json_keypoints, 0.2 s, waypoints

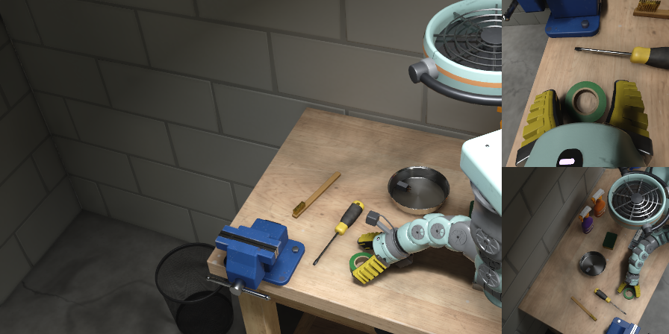R 356 -345 28, 65 -40 -65, -54 -84 -1, 69. Camera 775 609 1332, -15 -71 -68, -94 32 -12
{"arm": {"points": [277.8, -296.5, 105.3, 379.6, -307.2, 28.4, 331.5, -382.5, 27.2]}}

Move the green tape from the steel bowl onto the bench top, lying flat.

{"arm": {"points": [278.3, -295.8, 98.6, 379.6, -307.1, 21.5, 332.1, -381.4, 20.4]}}
